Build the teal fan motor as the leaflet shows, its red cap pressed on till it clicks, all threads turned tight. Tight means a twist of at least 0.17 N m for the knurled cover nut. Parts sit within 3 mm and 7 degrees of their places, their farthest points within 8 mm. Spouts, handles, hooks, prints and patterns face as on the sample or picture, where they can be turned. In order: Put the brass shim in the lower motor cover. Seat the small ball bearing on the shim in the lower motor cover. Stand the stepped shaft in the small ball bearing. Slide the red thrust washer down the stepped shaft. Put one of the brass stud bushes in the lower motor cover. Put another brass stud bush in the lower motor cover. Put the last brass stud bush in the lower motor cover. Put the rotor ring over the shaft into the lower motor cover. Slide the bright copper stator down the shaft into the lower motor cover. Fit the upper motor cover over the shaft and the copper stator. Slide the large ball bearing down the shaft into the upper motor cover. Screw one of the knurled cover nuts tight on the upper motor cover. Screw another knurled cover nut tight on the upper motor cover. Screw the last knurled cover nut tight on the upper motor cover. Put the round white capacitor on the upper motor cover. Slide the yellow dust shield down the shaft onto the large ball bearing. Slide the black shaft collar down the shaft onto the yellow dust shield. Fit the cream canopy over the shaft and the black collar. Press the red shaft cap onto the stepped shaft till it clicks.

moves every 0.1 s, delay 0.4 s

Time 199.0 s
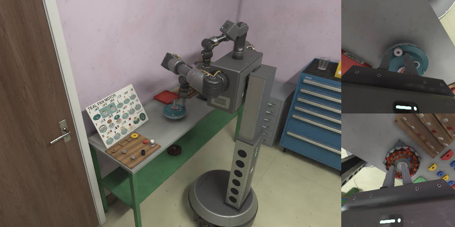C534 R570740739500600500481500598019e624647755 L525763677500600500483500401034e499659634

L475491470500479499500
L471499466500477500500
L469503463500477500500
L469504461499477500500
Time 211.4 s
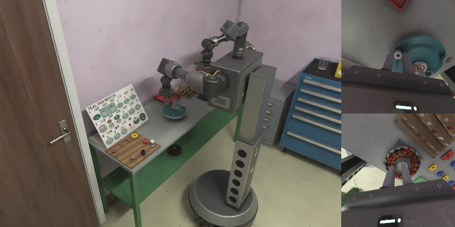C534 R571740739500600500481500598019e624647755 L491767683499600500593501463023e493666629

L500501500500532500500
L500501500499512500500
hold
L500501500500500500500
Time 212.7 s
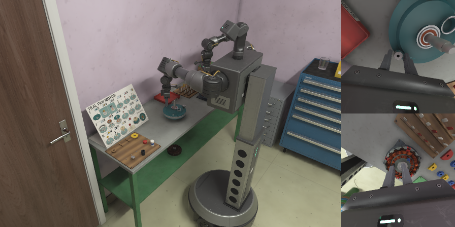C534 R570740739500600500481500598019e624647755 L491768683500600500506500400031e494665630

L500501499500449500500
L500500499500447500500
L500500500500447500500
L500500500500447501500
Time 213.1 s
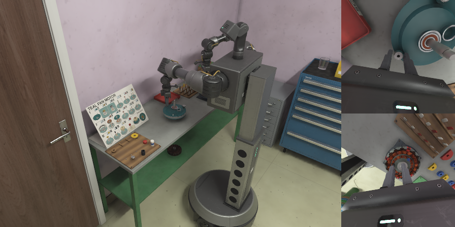C534 R570740739500600500481500598019e624647755 L491768683500600500528500404031e493666630

L500500499500448501500
L500500500500447500500
L500500500500447500500e500506498
L499500499500447500500e499499499
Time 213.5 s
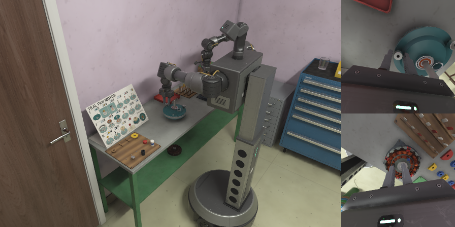C534 R570740739500600500481500598019e624647755 L491768683500600500588500452031e492672628

L500500500500447500500e500498499
L500500500500446500500e501499502
L501500500500446500500e500500500
L500500500500448501500e501499501
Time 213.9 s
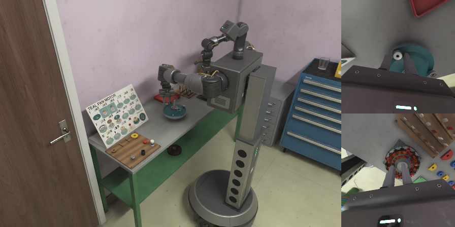C534 R570740739500600500481500598019e624648755 L491768683500600500593500537031e491676627

L500500499500447500500
L500499500500447500500e500501499
L500500499500447500500e500498502
L500499500500447500500e500497502
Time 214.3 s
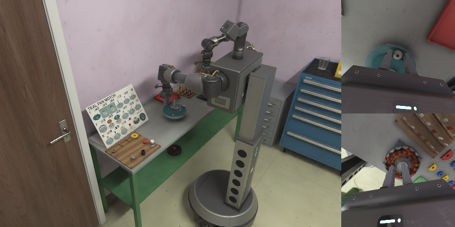C534 R570740739500600500481500598019e624647755 L491768683500600500548500588031e491675627

L500500500500446500500e500500500
L500500500500447500500e500501500
L500500500500447500500e501500502
L500500499500447500500e500501501
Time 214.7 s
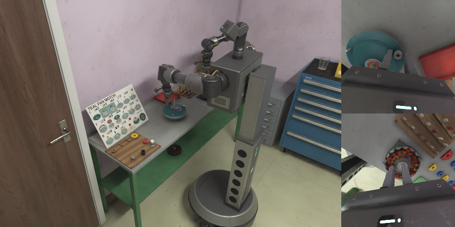C534 R570740739500600500481500598019e624647755 L491768683500600500472500596031e491676627

L500500499500447500500e499501499
L500500500500447500500e500499500
L500500500500447500500e500498500
L500500500500447500486
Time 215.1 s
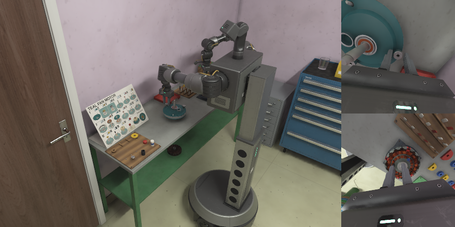C534 R570740739500600500481500598019e624647755 L491768683500600500412500547031e492676627

L500500500500448500500e500501499
L500500500500451500500
L501499500500469500500
L501499500500492500500
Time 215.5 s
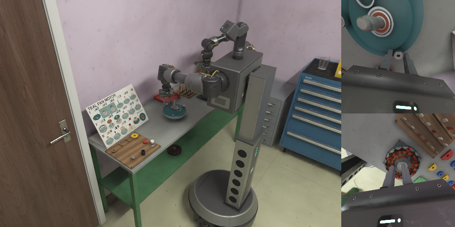C534 R570740739500600500481500598019e624647755 L491768683500600500404500471031e491675627

L501499500500521500492
L501499500500544500500e501488503
L501499500500553500500
L501499500500555500500
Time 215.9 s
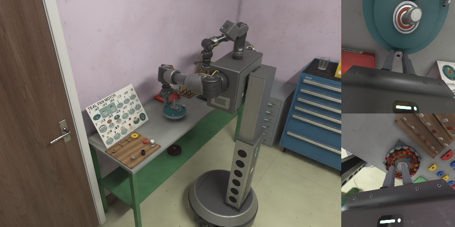C534 R570740739500600500481500598019e624648755 L491768683500600500435500424023e491677627

L501499500500554500500
L500499500500555500500
L500499500500555500500
L500499500500555500500
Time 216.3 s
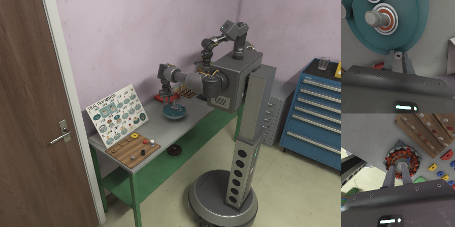C534 R570740739500600500481500598019e624647755 L491768683500600500403500477023e492674628

L500499500500555500500e501494503
L500499500500554500500e500499500
L500499500500554500500e499502500
L500499500500555500500e500500500
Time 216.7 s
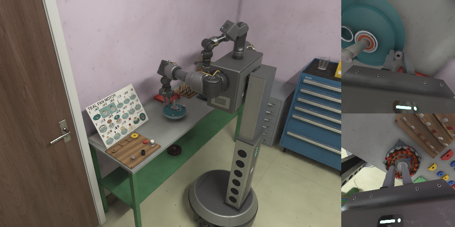C534 R570740739500600500481500598019e624647755 L491768683500600500423500563023e493668629

L500499500500555500500e500499500
L500499500500555500500e500498501
L499499501500555500500e500501501
L500499501500555500500e501499501
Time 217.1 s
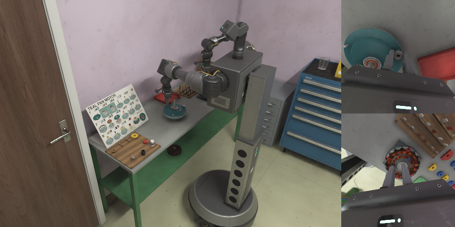C534 R570740739500600500481500598019e624647755 L491768683500600500482500598023e493668629

L500499501500555500500e501499501
L500499501500555500500e500501501
L500499501500555500500e500501500
L500499501500555500500e501499499
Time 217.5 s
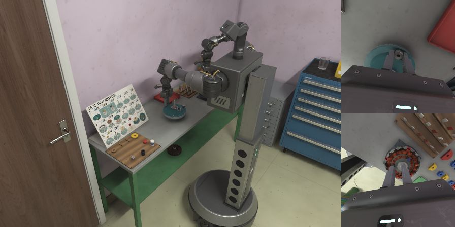C534 R570740739500600500481500598019e624647755 L491768683500600500560500580023e493667629

L500499501500556500500e501499501
L500499501500556500500e501498500
L501499501500556500500e500500501
L501499501500555499500e500501500
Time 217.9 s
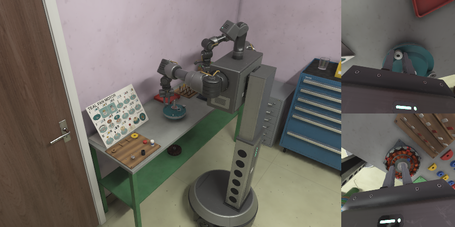C534 R570740739500600500481500598019e624647755 L491768683500600500599500512023e493668629

L501499501500554499500e500500500
L501499501500556499500e501498501
L501499501500555499500
L501499501500552500500
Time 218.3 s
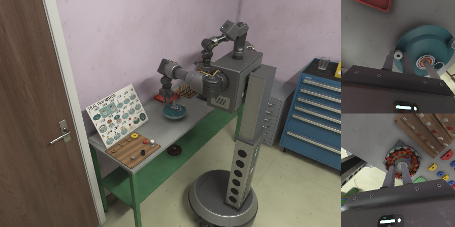C534 R570740739500600500481500598019e624647755 L491768683499600499576500435023e493667629

L501499501500533500500
L501499500500512500500
hold
hold
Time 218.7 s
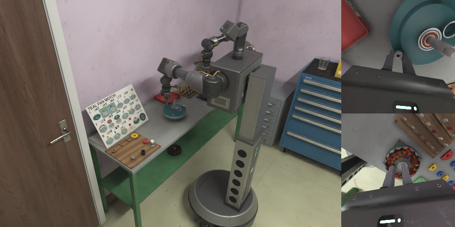C534 R570740739500600500481500598019e624647755 L491768683500600500496500400023e494665630

L501499500500499500510
L501499500500500500508
hold
L501499500
L500499500500496500500
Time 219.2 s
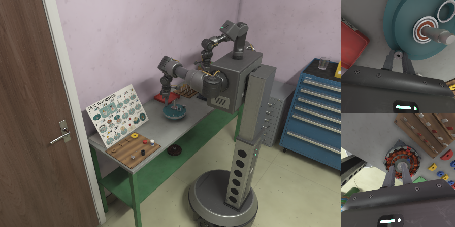C534 R570740739500600500481500598019e624647755 L491768683499600500485500401023e494664631

L500500500500477500500
L499501499500457500500
L500501499500447500500
L500500500500445500500
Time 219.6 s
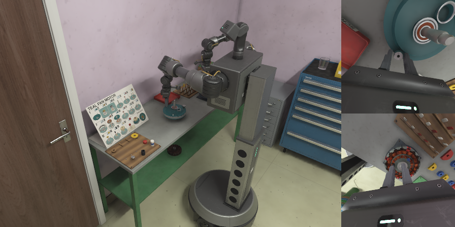C534 R571740739500600500481500598019e624647755 L491768683499600500486500401031e494664631

L500500500500445500500
L500500500500445500500
L500500499500445500500
L500500499500446501500
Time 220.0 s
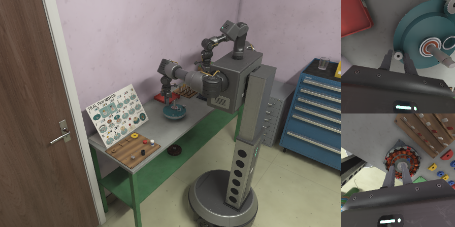C534 R570740739500600500481500598019e624648755 L491768683500600500546500411031e493667629

L499500500500446501500
L500501500500445500500e501506500
L500500500500446500500e501500501
L501500500500445500500e500498500
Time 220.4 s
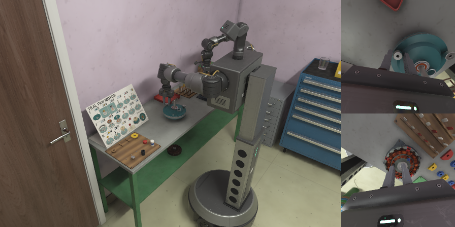C534 R570740739500600500481500598019e624648755 L491768683500600500598500482031e492675628

L501500500500446500500e500499500
L500499499500446501500e499500499
L500499499500445501500e499500499
L500500500500445500500e500500499
